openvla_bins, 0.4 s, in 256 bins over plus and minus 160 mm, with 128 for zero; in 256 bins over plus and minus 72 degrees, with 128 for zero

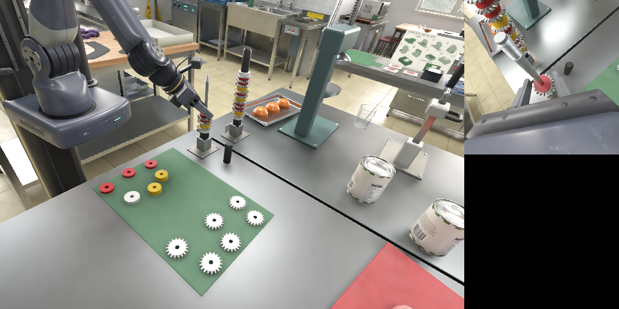R -80 -134 762, 57 45 69, 39 59 -70, 45. Base. Camera 512, 11 -79 -61

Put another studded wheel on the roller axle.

111 127 115 128 128 128 103 128 128 128
